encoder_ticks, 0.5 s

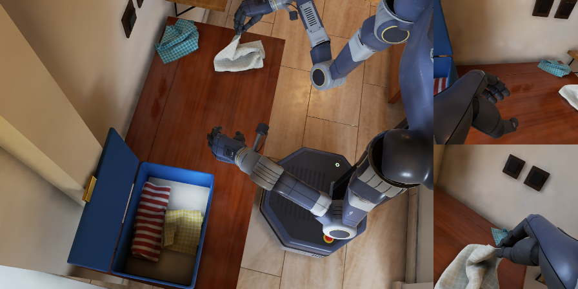R joints 2 21 52 92 49 -90 -61, 501 -323 127, 37 35 -86, 85 24 47, 0, tips 17 42 126, 23 52 126, 8 49 127, -12 47 122, -28 49 110. L joints 69 13 -68 118 42 -74 28, 452 96 181, 4 -69 -72, -100 -6 0, 42, tips 15 -18 124, 21 -75 125, 4 -76 125, -13 -76 122, -28 -77 109. Torso joints 620. Base. Camera 401 558 1233, 7 -37 -93, -97 -23 2
2066,2285,2638,3094,2603,1023,1351,0,17,42,126,23,52,126,8,49,127,-12,47,122,-28,49,110,2832,2190,1279,3387,2522,1207,2372,42,15,-18,124,21,-75,125,4,-76,125,-13,-76,122,-28,-77,109,620,0,0,2048

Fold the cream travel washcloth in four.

2003,2306,2618,3198,2529,1028,1590,0,19,78,108,19,30,116,5,38,121,-12,48,122,-28,49,110,2858,2136,1278,3385,2512,1220,2346,42,15,-19,124,21,-75,125,4,-76,125,-13,-75,122,-28,-77,109,620,0,0,2048
